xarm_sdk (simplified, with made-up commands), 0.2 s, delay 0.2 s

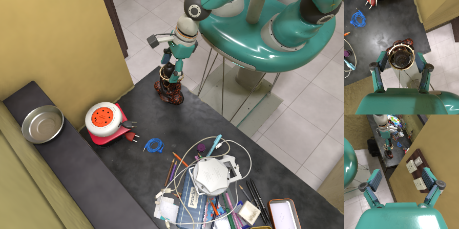R 353 -340 397, 53 68 -51, 84 -39 37, 96. L 488 -33 138, 36 -17 -92, -44 -90 0, 70. Camera 795 331 748, -29 -36 -89, -70 71 -6
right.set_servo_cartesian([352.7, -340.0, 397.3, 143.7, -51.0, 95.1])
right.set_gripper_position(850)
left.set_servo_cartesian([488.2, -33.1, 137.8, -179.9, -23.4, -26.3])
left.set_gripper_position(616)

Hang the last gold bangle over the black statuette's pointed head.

right.set_servo_cartesian([352.6, -340.1, 397.2, 143.7, -51.0, 95.2])
left.set_servo_cartesian([488.1, -33.6, 138.1, -179.9, -23.5, -26.3])
left.set_gripper_position(768)
